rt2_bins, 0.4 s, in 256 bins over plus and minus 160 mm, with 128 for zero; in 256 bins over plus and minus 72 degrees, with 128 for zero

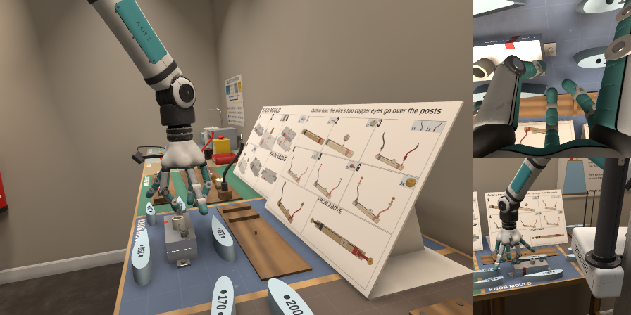R 451 413 63, 0 -1 -100, 74 67 -1, 34, tips 0 -27 148, 110 -35 132, 14 19 146, -14 19 146, -112 -37 130. Base. Camera 556 -287 284, 3 98 -17, 100 -4 -7

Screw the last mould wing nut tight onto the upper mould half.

0 140 103 127 128 128 128 204 128 129 127 128 128 128 128 128 128 128 128 128 128 128 127 128 128 128
